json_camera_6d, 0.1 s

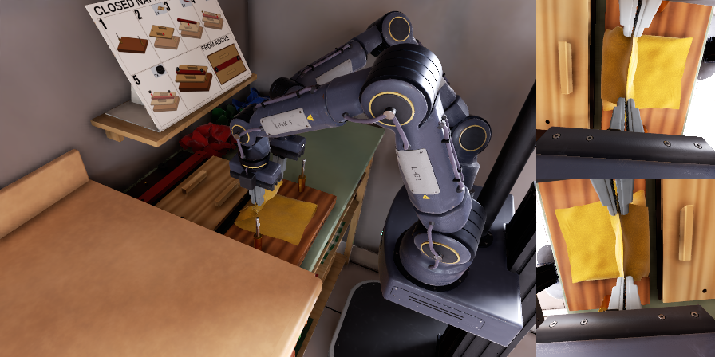R 26 -8 952, -9 85 53, -88 -31 35, 2. L -26 51 874, 3 71 70, 88 31 -35, 3. Base. Camera 680, 1 -79 -61
{"right": {"position": [0.026, -0.008, 0.952], "rotation": [-0.460, 0.434, -0.774, -0.883, -0.310, 0.352], "gripper": 0.002}, "left": {"position": [-0.026, 0.051, 0.874], "rotation": [0.467, -0.629, 0.621, 0.884, 0.306, -0.354], "gripper": 0.003}, "base": [0.000, 0.000, 0.000]}

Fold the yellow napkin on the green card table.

{"right": {"position": [0.045, 0.008, 0.952], "rotation": [-0.462, 0.433, -0.774, -0.884, -0.296, 0.362], "gripper": 0.002}, "left": {"position": [-0.006, 0.067, 0.875], "rotation": [0.466, -0.629, 0.623, 0.884, 0.299, -0.360], "gripper": 0.001}, "base": [0.000, 0.000, 0.000]}
